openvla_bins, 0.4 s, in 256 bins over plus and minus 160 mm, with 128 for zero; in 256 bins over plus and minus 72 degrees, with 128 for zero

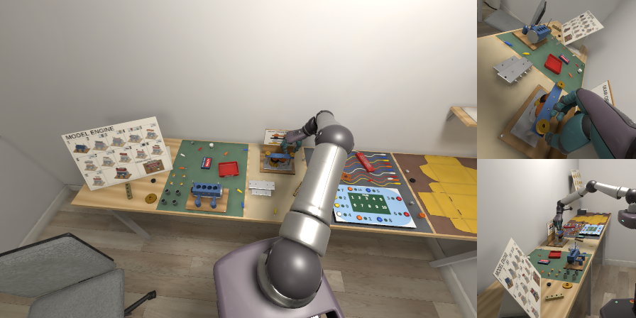R 271 -43 1009, 0 63 77, -100 -5 4, 28, tips 15 24 125, 23 66 126, 6 66 125, -10 40 66, -21 39 60. Base. Camera 879, 0 -63 -78

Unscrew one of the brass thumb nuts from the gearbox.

136 150 110 128 128 128 64 129 128 128 128 128 128 128 128 128 128 128 128 128 128 128 128 128 128
